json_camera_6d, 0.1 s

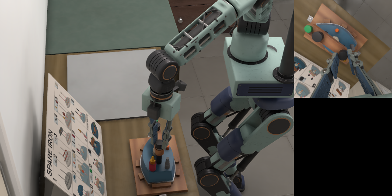R 38 125 1426, -1 75 66, 86 34 -38, 25. Base. Camera 1988, 1 -75 -66
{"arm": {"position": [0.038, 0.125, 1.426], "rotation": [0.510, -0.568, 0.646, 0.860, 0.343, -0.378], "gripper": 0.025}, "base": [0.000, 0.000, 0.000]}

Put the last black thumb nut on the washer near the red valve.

{"arm": {"position": [0.038, 0.125, 1.425], "rotation": [0.581, -0.538, 0.611, 0.814, 0.390, -0.431], "gripper": 0.013}, "base": [0.000, 0.000, 0.000]}
